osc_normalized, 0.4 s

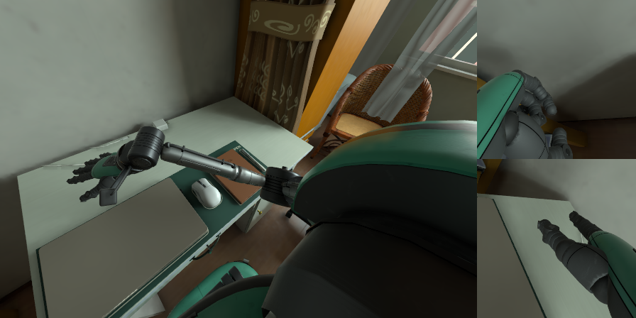R 484 25 855, 10 9 -99, 73 67 14, 49, tips 68 88 87, 34 146 93, 6 157 97, -23 148 93, -49 124 82. L 682 434 893, -1 1 -100, -87 -50 1, 9, tips 18 -29 107, 18 -64 107, 6 -43 75, -10 -40 66, -21 -39 60. Base. Head -40 42. Camera 130 -53 1268, 46 -47 -75, -63 -77 10

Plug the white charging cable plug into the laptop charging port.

[0.000, 0.000, 0.000, 0.000, 0.000, 0.000, -0.02, 0.000, 0.000, 0.000, 0.000, 0.000, 0.000, 0.000, 0.000, 0.000, 0.000, 0.000, 0.000, 0.000, 0.000, 0.000, -0.001, -0.002, 0.003, 0.000, 0.000, 0.000, 0.80, 0.000, 0.000, 0.000, 0.000, 0.000, 0.000, 0.000, 0.000, 0.000, 0.000, 0.000, 0.000, 0.000, 0.000, 0.000, 0.010, -0.442, -0.367, 0.000, 0.000]
